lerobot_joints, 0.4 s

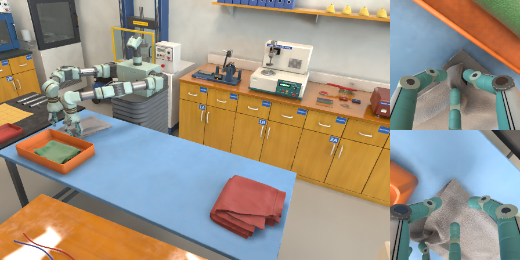R joints 96 28 -95 68 -119 109 -3, 614 -210 71, 0 0 -100, -99 -13 0, 47, tips 0 -31 147, 27 15 147, -28 15 147. L joints 96 -12 -109 31 -101 102 -17, 625 -48 44, 0 0 -100, 90 -44 0, 30, tips 0 23 147, 20 -11 146, -20 -11 146. Torso joints 248. Base. Camera 1616 1232 940, -79 -36 -50, -45 89 5
{"right_j1.pos": 96.5, "right_j2.pos": 28.1, "right_j3.pos": -95.3, "right_j4.pos": 68.0, "right_j5.pos": -119.4, "right_j6.pos": 109.3, "right_j7.pos": -3.0, "right_grip.pos": 33, "right_thumb_x.pos": 0.0, "right_thumb_y.pos": -31.5, "right_thumb_z.pos": 146.7, "right_index_x.pos": 27.5, "right_index_y.pos": 15.4, "right_index_z.pos": 146.9, "right_middle_x.pos": -27.5, "right_middle_y.pos": 15.5, "right_middle_z.pos": 146.5, "left_j1.pos": 95.9, "left_j2.pos": -11.8, "left_j3.pos": -109.1, "left_j4.pos": 31.1, "left_j5.pos": -101.3, "left_j6.pos": 101.8, "left_j7.pos": -16.8, "left_grip.pos": 21, "left_thumb_x.pos": 0.0, "left_thumb_y.pos": 23.1, "left_thumb_z.pos": 146.6, "left_index_x.pos": 19.6, "left_index_y.pos": -11.2, "left_index_z.pos": 146.5, "left_middle_x.pos": -19.8, "left_middle_y.pos": -11.3, "left_middle_z.pos": 146.4, "t1.pos": 247.7, "forward.pos": 0.0, "left.pos": 0.0, "turn_left.pos": 0.0}

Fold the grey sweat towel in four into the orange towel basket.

{"right_j1.pos": 96.5, "right_j2.pos": 28.1, "right_j3.pos": -95.3, "right_j4.pos": 68.0, "right_j5.pos": -119.4, "right_j6.pos": 109.3, "right_j7.pos": -3.0, "right_grip.pos": 33, "right_thumb_x.pos": 0.0, "right_thumb_y.pos": -30.8, "right_thumb_z.pos": 146.7, "right_index_x.pos": 27.7, "right_index_y.pos": 15.4, "right_index_z.pos": 146.8, "right_middle_x.pos": -27.7, "right_middle_y.pos": 15.5, "right_middle_z.pos": 146.5, "left_j1.pos": 94.0, "left_j2.pos": -12.0, "left_j3.pos": -109.3, "left_j4.pos": 30.8, "left_j5.pos": -101.6, "left_j6.pos": 100.0, "left_j7.pos": -17.0, "left_grip.pos": 21, "left_thumb_x.pos": 0.0, "left_thumb_y.pos": 23.2, "left_thumb_z.pos": 146.6, "left_index_x.pos": 19.7, "left_index_y.pos": -11.8, "left_index_z.pos": 146.7, "left_middle_x.pos": -20.3, "left_middle_y.pos": -11.3, "left_middle_z.pos": 146.4, "t1.pos": 247.7, "forward.pos": 0.0, "left.pos": -0.1, "turn_left.pos": 0.0}
